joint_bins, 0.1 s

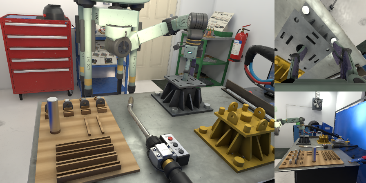R joints -106 105 72 121 68 97 117, 513 257 127, 0 0 -100, -70 71 0, 77. Torso joints 592. Base. Camera 1265 -314 432, -84 36 -40, 36 93 8

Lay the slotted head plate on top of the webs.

128 127 129 129 129 127 127 144 128 128 128 128
